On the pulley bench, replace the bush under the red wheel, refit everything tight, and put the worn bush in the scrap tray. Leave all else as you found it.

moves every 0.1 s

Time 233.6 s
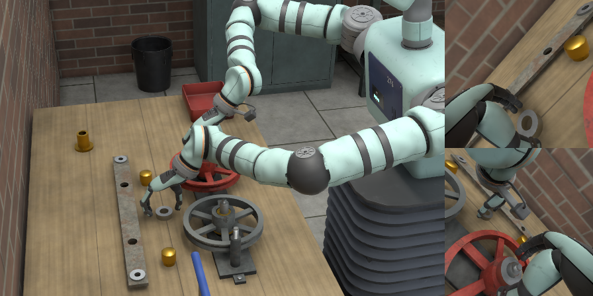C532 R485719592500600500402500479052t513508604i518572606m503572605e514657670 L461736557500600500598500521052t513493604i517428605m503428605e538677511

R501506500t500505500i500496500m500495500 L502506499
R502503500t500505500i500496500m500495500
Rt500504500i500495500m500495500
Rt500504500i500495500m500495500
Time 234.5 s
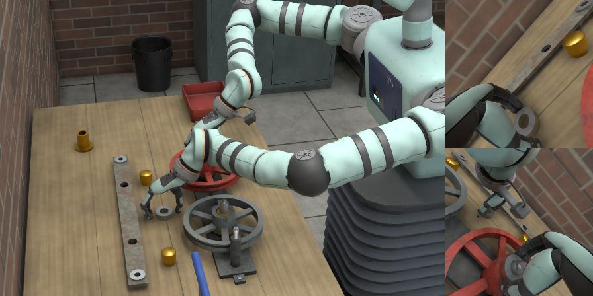C532 R485721592500600500402500479037t513515605i518563606m504564605e514658670 L462738557500600500598500521052t513493604i517428605m503428605e539679511

Rt501511498i499492498m500495499
Rt501512498
Ri500491498
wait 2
R501496499
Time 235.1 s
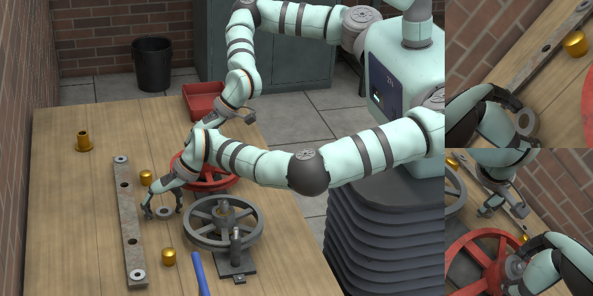C532 R485721592500600500402500479035t513516604i518562605m503564605e514658670 L462738557500600500598500521052t513493604i517428605m503428605e539679511

R501486499i499493499e500489499
R501475500t501511498
R501473500t501513498i499492499
R501477499t501515497i499490498m500497499
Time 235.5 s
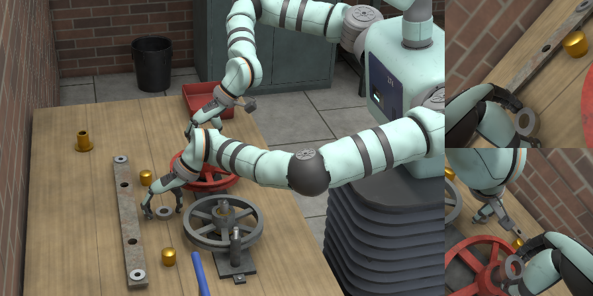C532 R485712592500600500402500479033t513516604i518562605m503561605e515652670 L462738557500600500598500521052t513493604i517428605m503428605e539679511

R502485499t501511498i500492498m500498499 L501499500
Rt501512498i500491498m500497499
R501498500t501514497i500490498
Rt501516497i499489498m500496499
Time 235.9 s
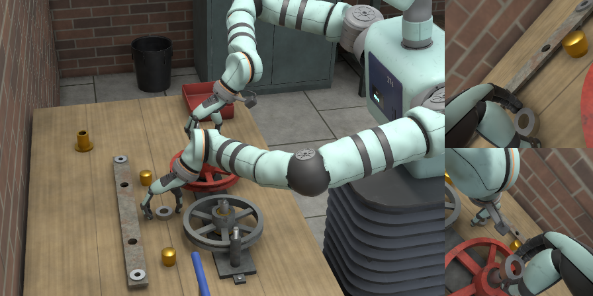C532 R485710592500600500402500479033t513517604i518562605m503561605e515650671 L461738557500600500598500521052t513493604i517428605m503428605e539679511

Lt500497500i500503500m500503500
Ri499488497m500495499 L502499500t500495500i500505500m500505500
Rt501516496 L502500500t500495500m500505500
Lt500495500i500505500m500505500
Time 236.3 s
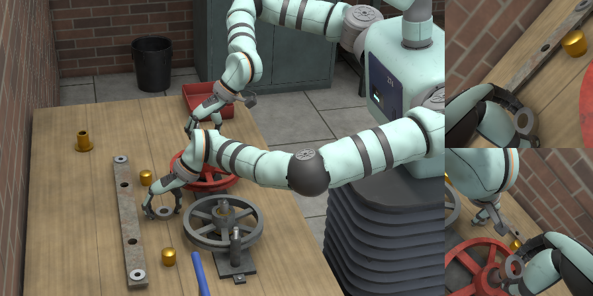C532 R485710592500600500402500479032t513517604i518562605m503561605e515650671 L462738557500600500598500521044t513489604i517433605m503433605e539679511

Lt500496500i500505500m500505500
Lt500496500i500505500m500505500
Lt500496500i500505500m500505500
Lt500499500i500505500m500505500
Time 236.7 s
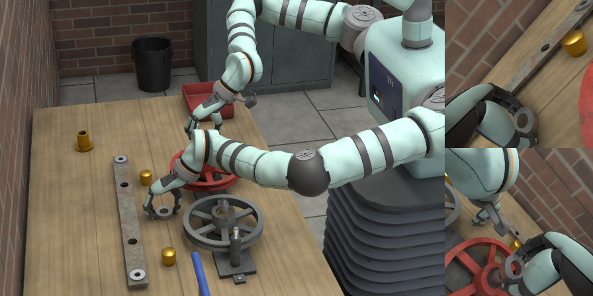C532 R485710592500600500402500479032t513517604i518562605m503561605e515650671 L462738557500600500598500521036t513486605i517437605m504438606e539679511

Lt500501500i501500500m500505500
Lt500499500i500501500m500501500
Lt500492499i500504499m500501499
Lt501485498i499509499m500502499
Lt501487498m500503499
